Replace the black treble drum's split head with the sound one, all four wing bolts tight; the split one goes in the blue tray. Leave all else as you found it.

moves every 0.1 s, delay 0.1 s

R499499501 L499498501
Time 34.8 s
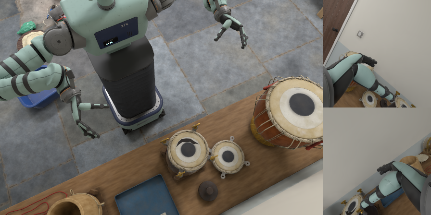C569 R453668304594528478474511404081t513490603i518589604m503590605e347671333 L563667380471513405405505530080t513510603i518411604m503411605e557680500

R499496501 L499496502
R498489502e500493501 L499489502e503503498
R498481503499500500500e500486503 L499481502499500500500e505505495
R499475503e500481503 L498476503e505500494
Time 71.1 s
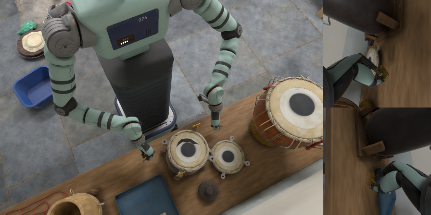C569 R482770290479590461586499449001t513530604i513549605m505538553e400715336 L570769331542590492514502599002t513472604i514452605m506462553e579703422

R500517501 L499521504
R499511501 L498514502500501498500
R499507501t501507498i501493498 L498508501t501494498i501506498
R499504501t501504499i501495499m500500501 L499504501t500496499i500504499m500501501
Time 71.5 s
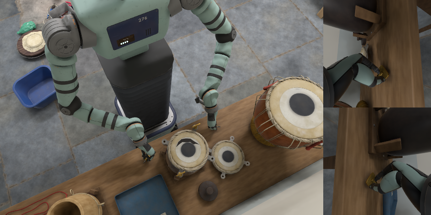C569 R482778290476587457587500451001t513530604i513549605m505538553e404717338 L570778332549587492517500599002t513472604i514452605m506462553e574708422

Rt500504499m500499502 Lm500501502
Ri501495499m500499503 Li500504499
Lm500500502
hold
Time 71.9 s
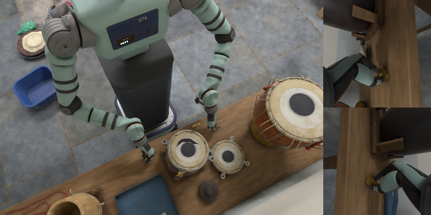C569 R482779291476587457587500451001t513530605i513550606m506537555e404717338 L570779332549587492517500599002t513472604i513451606m506463555e573708422

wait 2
Rt500503499i500498499 Lt500498499i500502499
Rt501500500i500499500 Lt500499500i500499500
Rt500499500i500501500 Lt500501500
R500499500t500498500i500502500 Lt500502500i500498500
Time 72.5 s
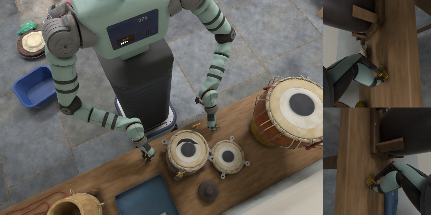C569 R482779291476587457587500451002t513529605i513550606m506537556e404717338 L570779332549587492517500599003t513472604i513451605m506463556e573708422

Rt500498500i500503500 Lt500503500i500498500
Rt500497500i500504500 Lt500503500i499497500
Rt500491500i499510500m500500502 Lt500509500i499490500m500500502
Rt500486499i499517499m500501503 Lt500513500i500486500
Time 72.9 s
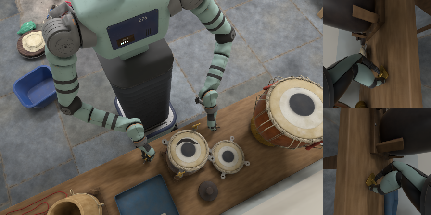C569 R482779290476587457587500451005t512527605i513551606m506537556e404717338 L570779332549587492517500599006t513474604i513449606m506463556e573708422

Rt500488500i500518499 Lt500510500m500499503
Rt500493500i500510499m500500502 Lm500500502
Ri500501500m500499503 Lm500501504
Ri500496501m500499503
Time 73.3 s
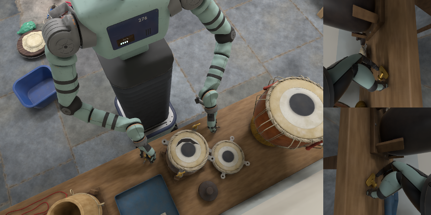C569 R482779290476587457587500451028t512514605i513570605m506538559e404717338 L570779332549587492517500599025t513486604i513435606m506462559e573708422

hold
Ri500498500
hold
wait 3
R499495501500501499500 L500494500500498501500
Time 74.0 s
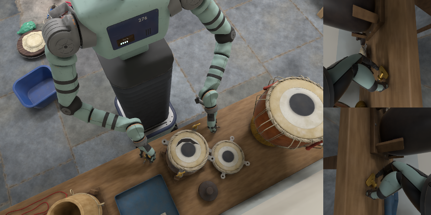C569 R482779290476587457587500451026t512513605i513566605m505537562e404717338 L570779332549587492517500599025t513487604i513435606m506464562e573708422

R499488500501502498500e497497497 L499487500499496503500
R500477497503505496500e496496496 L497477499499494505500
R501465494505508493500e496497497 L494464496499491507500
R503456489507510491500e498498495 L488454493498488510500
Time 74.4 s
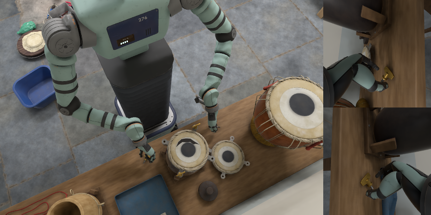C569 R482774290477589460585498447026t512513605i513566605m505537562e403716337 L570773332545589493511502599025t513487604i513435606m506464562e574707423

R504447484508512490500e502497492 L483447490498487512500
R505443481509512489500e506495489 L480443488499488513500
R506442478510511488500e510493486 L478441487500490513500
R507442480511510488500e515493483 L478441488501492512500
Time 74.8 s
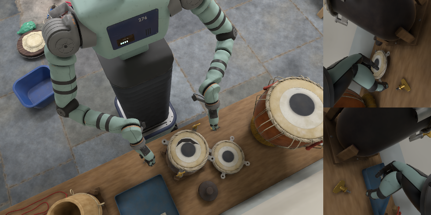C569 R484752284486596475574493433026t512513605i513566605m505537562e403715334 L563751328529596498492504600025t513487604i513435606m506464562e574707421

R509442485511509489500e518493483 L480441489501494511500
R511441491511507489500e522492483 L483439491501497510500e501493468
R513441497511506488500e524490483 L486437494501499509500e505487467
R518445502511505489500 L485441495501501508500e505484466
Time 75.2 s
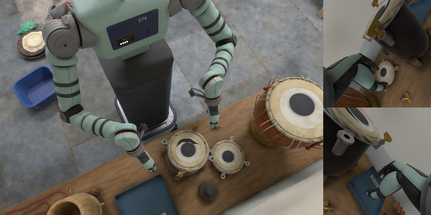C569 R489726277502600493563493423026t512513605i513566605m505537562e411711327 L554725323512599501483501598025t513487604i513435606m506464562e574706409

R522451506511503489500 L481449494500502507500
R529461509511502489500 L477461492500503505500
R536475511511501489500 L473476492500504503500
R540487512510500490500 L474488492499504502500
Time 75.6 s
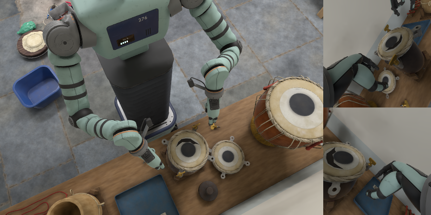C569 R500705280519598510558497418026t512513605i513566605m505537562e423706320 L545704320502600501485500599025t513487604i513435606m506464562e575699395

R540496513508500491500 L479496494499503501500
R534500512506500493500e514495498 L486499497
R523502509504499495500e505495495 L493500500500501501500
R512501505e502498498
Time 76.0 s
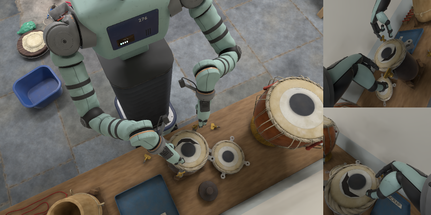C569 R518702285532592523558501418026t512513605i513566605m505537562e434704319 L536701317501600500490500599025t513487604i513435606m506464562e572698389

R504500502500500498500
hold
hold
R499503501 L500511500
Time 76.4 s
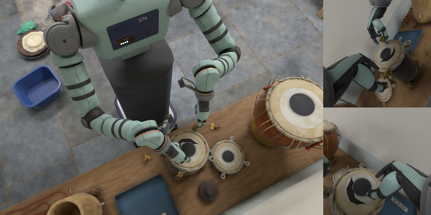C569 R521703286534591525558500419026t512513605i513566605m505537562e435703319 L536701317500600500490500600025t513487604i513435606m506464562e572698389

R499508501 L500522500
R499514501 L502519501
R499517501 L504511503
R499516500 L506504510
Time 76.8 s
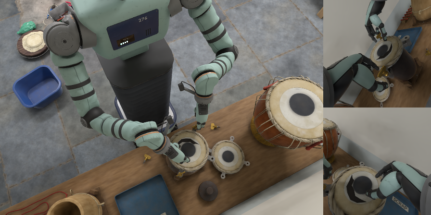C569 R521707286534591525558500419026t512513605i513566605m505537562e433705320 L537709317500600500490500600025t513487604i513435606m506464562e571702393

R499513500 L506500516
R499509501 L498498519e501505512
R499507502 L489498518
R500507502t499500500 L483499510
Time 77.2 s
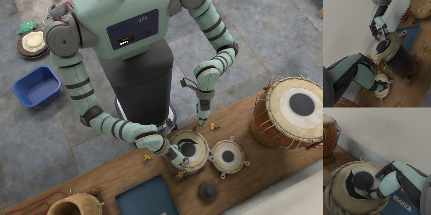C569 R521712286535591525558500419026t514513604i513566605m505537562e432706322 L538710322500600500490500600027t513487604i513430606m506464562e572704398

L481499499i500506499
Ri500498500 L484499488
Rt498499500 L490499481i501502500
L500498479
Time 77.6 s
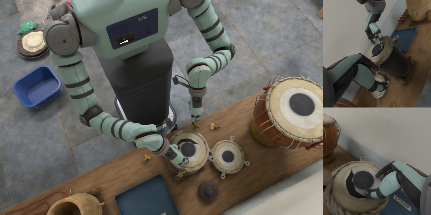C569 R521712286535591525558500419026t514514604i513567605m505537562e432706322 L531710323500600500490500600024t513487604i512437605m506464562e569705395

L509499481i501497501
Rt497499501 L517499490i500495501
Ri499497501 L521499500i500494500
L517499510i499494500
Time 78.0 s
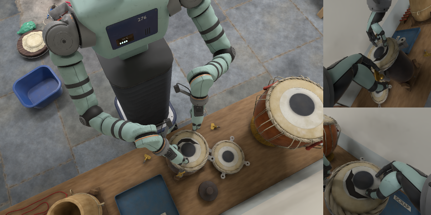C569 R521712286535590525558500419026t514513604i513567605m505537562e432706322 L534710316500600500490500600023t513487604i514438605m506464562e569703391

Rt496499500 L512498518
Rt496499500i499498500 L503498521
L493499520i499503500
Rt496499500i499498499 L485499513i499505500
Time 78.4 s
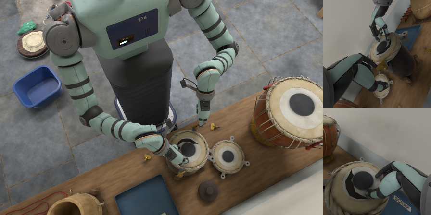C569 R521712286535590524558499419026t514513605i513565606m505537562e432706322 L538709322500600500490500600028t513487604i513428605m506464562e573703398

L480499503i500507500e489505492
L481499492i501508500e487503485
Rt496500500i500499500 L486499484i502506500e490499482
L497499479
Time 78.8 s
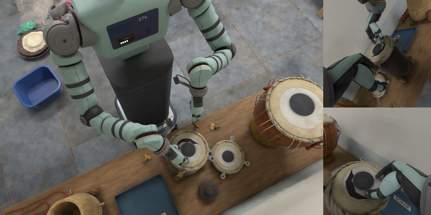C569 R521712286534591525558500419026t513513604i512565605m506537562e432706322 L531709324500600500490500599025t513487604i511435605m506464562e569705395

L507499479
L515499487i501496501
Ri500498500 L520499496i500494501
Rt495498500 L518499507i500494500
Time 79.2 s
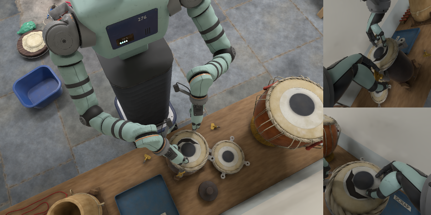C569 R521712286535590525558500419025t513514604i512566605m506537562e432706322 L533709316500600500490500600023t513487604i514440605m506464562e569703391

L514499516i499495500
L505499520i499498500
L495499521i498501500
L487499515i499505500
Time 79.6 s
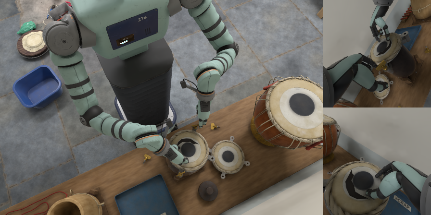C569 R521712286535590525558500419026t513513604i513565605m506537562e432706322 L538709321500600500490500600028t513487604i513429606m506464562e573703397

Rt494499500 L481499506i500508500
L481499495i501508500
L485499486i502507499
Ri501500500 L494499480
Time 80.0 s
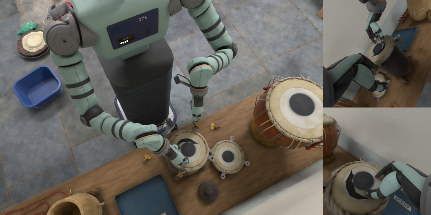C569 R521712286534591525558500419025t513513604i512565605m506537562e432706322 L532709324500600500490500599025t513487604i511435605m506464562e570704396

L503499479i501499500
L512499484i500496501
Ri500499500 L519499492i500494501
L519499504i500493501e507501512
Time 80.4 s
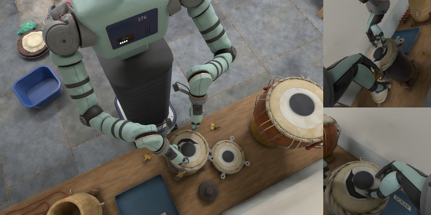C569 R521712286535590525558500419025t514514604i513566605m506537562e432706322 L532709316500600500490500600022t513487604i513440604m506464562e569702391

L516499514i499493501
Rt493498500i499500500 L508499520
L498499522
L488499517i499504500
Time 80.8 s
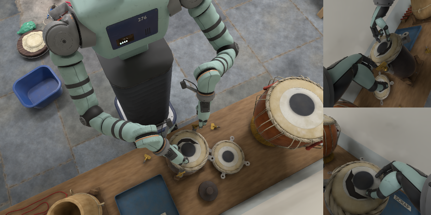C569 R521712286535590525558500419025t514513604i513565605m506537562e432706322 L538709319500600500490500600027t513487604i514430606m506464562e573702397

Rt493498500 L482499509i500507500
L481499498i501508499
L483499487i502507499
L491499480
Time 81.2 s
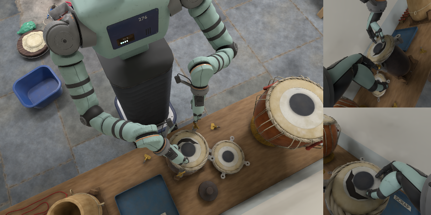C569 R521712286534591525558500419025t513513604i512565605m506537562e432706322 L534709325500600500490500599027t513487604i511432606m506464562e571704396

L500499478
L510499483i500497501
L518499490i500495501
L519499501i499494501
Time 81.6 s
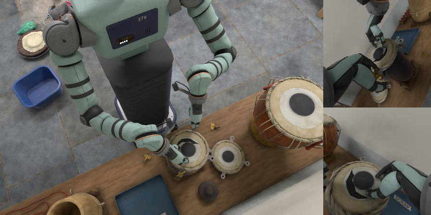C569 R521712286534590525558500419025t513514605i513566605m506537562e432706322 L532709316500600500490500600023t513487604i513440604m506464562e569702390

Rt493497500 L517499511i499494501
Rt493497500i500500501 L510499518
L501500522i499500500e503506516
Rt493497500 L491499517i499503500
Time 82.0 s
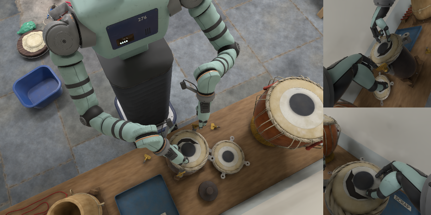C569 R521712286534590525558500419025t513513605i513565605m506537562e432706322 L538709320500600500490500600027t513487604i513430606m506464562e573701396

L485499509i500504499
Ri500501500 L489499502
R500506501 L497499498
R500499501 L503497497
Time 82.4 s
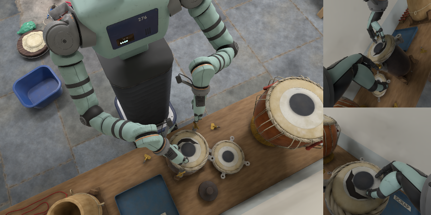C569 R521712286535590525558500419025t513514605i513565606m506537562e432706322 L534709325500600500490500600026t513487604i513434605m506464562e572703397

R500490501t493496499i500502499 L506494498
R499478500498499502500i500501499 L504487500
R496471498495497505500t503501500 L500481500
R492479494490494511500t506502500 L498486492499498503500
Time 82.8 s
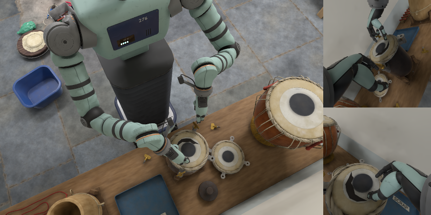C569 R521708285533591524558500419029t507510604i513566605m506537562e433705320 L536706323500600500490500600025t513487604i513434605m506464562e574701396

R489489489486491517500t505503500i500499500 L498495481498496508500
R487495486485490518500t503502500 L499500468497495513500e485507489
R486498485486492516500 L499502459497494516500e481508486
R488499487491495510500 L498503455496493518500
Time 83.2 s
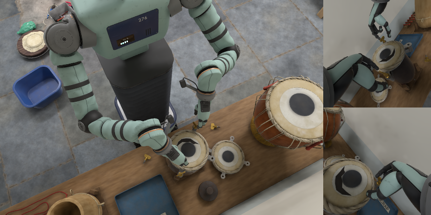C569 R517702281513599511567499425027t512512604i513566605m506537562e435696313 L535703317491600498486501599025t513487604i513434605m506464562e571701391

R490499491496498504500 L498503456495493518500
R494499496499499502500 L498507464496494515500
L498513474497495511500
L499517487
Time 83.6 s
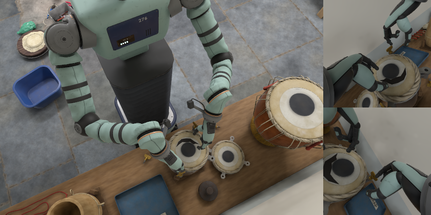C569 R512703275500600500572500430026t513513604i513565605m506537562e433694310 L534706296464593492476499597025t513487604i513434605m506464562e564702384

L500519497498498501500
L500514501
L500507501499500500500
R499499500
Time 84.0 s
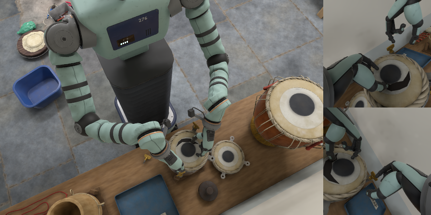C569 R512702276499600500572501430026t513513604i513565605m506537562e433694310 L534712292459591489473500596025t513487604i513434605m506464562e561705385

L499506500
Li500501501
Lt497501501
hold
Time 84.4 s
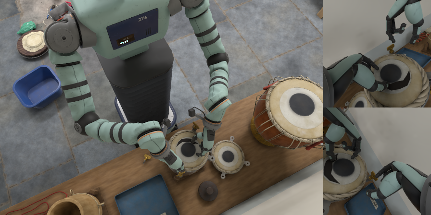C569 R512703276499600500572501430026t513513604i513565605m506537562e433694310 L534712292459590488473500596025t514487604i513435605m506464562e561704385

Li499500500
R500499499 Lt496500500
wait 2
Lt495501499
Li499499500
hold
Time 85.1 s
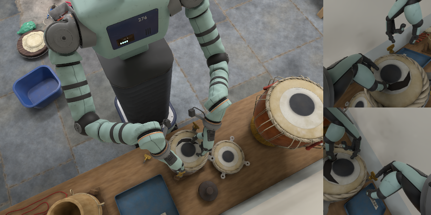C569 R512703275499600500572501430026t513513604i513565605m506537562e433694310 L534712292459590488473500596025t514487605i513435605m506464562e561704385

R500505500 Lt495500500
R501515500
R499518500
R496514500 Li500499500
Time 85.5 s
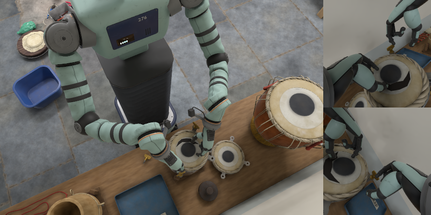C569 R512706275499600500572501430026t513513604i513565605m506537562e433695311 L534712292459590488473501596025t513487604i512435605m506464562e561705385

R493507496
R492502488 Lt494500501i500499501
R498499483
R508499482
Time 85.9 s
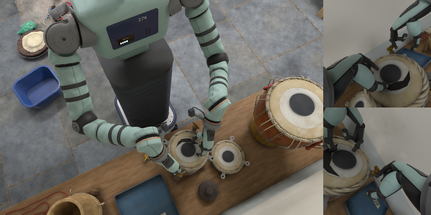C569 R509710273499600500572501430026t513513604i513565605m506537562e430697312 L534712292459590488473500596025t514487604i512434605m506464562e561705385

R516500486 Lt494501500
R521500495i499505501
R519499507i499506501 Lt494502499
R512499516i500506501 Li501499499
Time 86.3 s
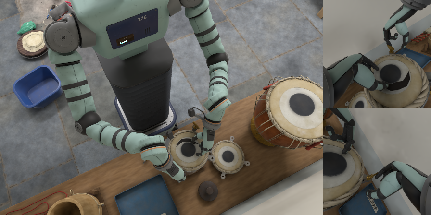C569 R515710268499600501572501430024t513513604i513563605m506537562e435692310 L534712292459591488473500596025t513487605i512435606m506464562e561704385

R502498521
R491498521
R484498514i502497500 Li500498500
R479499504i502494500 Lt493500500
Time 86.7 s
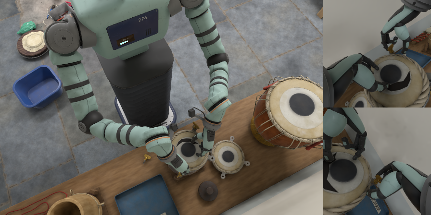C569 R516710275500600500571500430029t513513604i512573606m506537562e435696312 L534712292459590489473500596026t514487604i513435605m506464562e561704385

R481499494i501492499
R488499484i500491499
R498499479i499494499 L499506500
R508499479 Lt492502500
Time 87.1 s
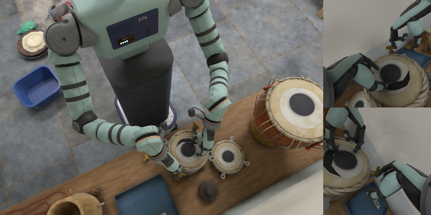C569 R510710274500600500572500430026t513513604i514565605m506537562e430697312 L534712292459590489473500596025t514486604i513433605m506464562e561704385

R516500486i498501500 Li499501500
R521500496i498505501
R519500507i499507501 Li500501500
R512499517i499507501
